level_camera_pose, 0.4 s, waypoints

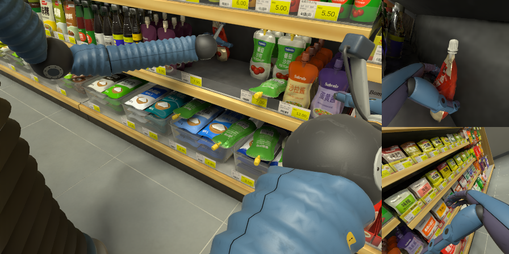R 286 209 342, 33 26 91, 94 0 -34, 116, tips 15 -27 139, 23 111 142, 6 111 142, -11 111 137. L 133 385 1142, 71 36 60, 63 5 -78, 78, tips 15 -13 145, 23 -106 142, 6 -106 142, -10 -110 138. Camera 866, -1 58 81, 100 2 0
R572552335533526591594500466116t500500500i500500500m500500500r500500500 L533596536571536560563505422078t500500500i500500500m500500500r500500500

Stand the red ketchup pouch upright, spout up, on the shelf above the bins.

L533596535564537567571503430078t500500499i500499500m500501501
